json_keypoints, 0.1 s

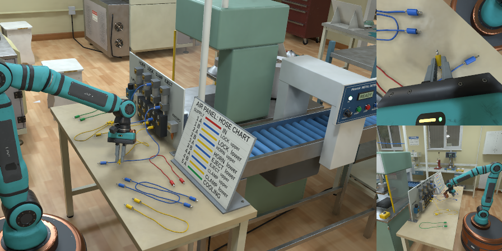R 442 -172 42, -32 -25 -91, -60 80 0, 12. Camera -534 -1411 984, 68 59 -44, 68 -73 5
{"arm": {"points": [480.9, -142.1, 151.2, 451.5, -184.2, 41.6, 432.7, -158.8, 41.5]}}

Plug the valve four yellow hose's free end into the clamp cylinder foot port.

{"arm": {"points": [462.1, -119.3, 193.3, 433.0, -157.5, 82.9, 418.3, -144.0, 83.9]}}
